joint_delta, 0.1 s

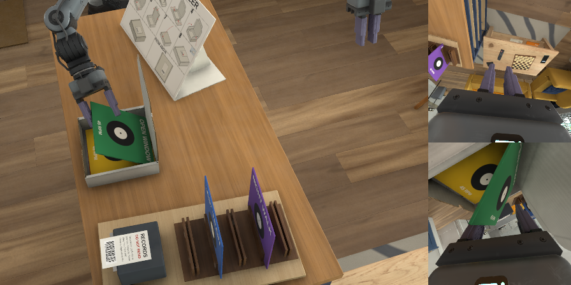R joints -20 5 48 70 -57 -6 8, 293 -449 122, 78 18 -60, 5 94 34, 66. L joints -10 -3 3 121 -22 -92 18, 428 227 341, 34 0 -94, 0 100 0, 23. Torso joints 770. Base. Camera 1217 -434 1181, -57 19 -80, 31 95 1

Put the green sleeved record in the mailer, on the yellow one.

R517514487437553523418500 B500500500
